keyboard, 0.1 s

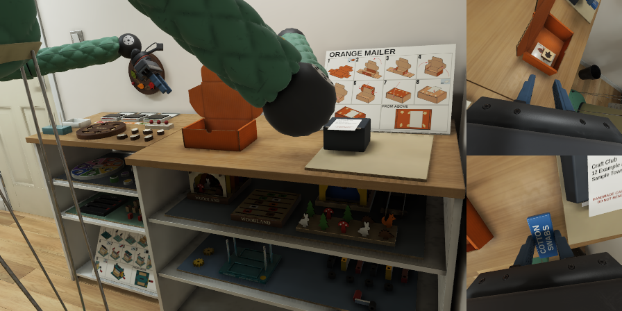R 153 281 1098, 0 100 0, 86 0 -50, 39. L -264 205 1372, 57 77 -29, -19 -22 -96, 36. Base. Camera 400, -3 33 94, 100 9 0

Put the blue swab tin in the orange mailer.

R> a21 w12 x4
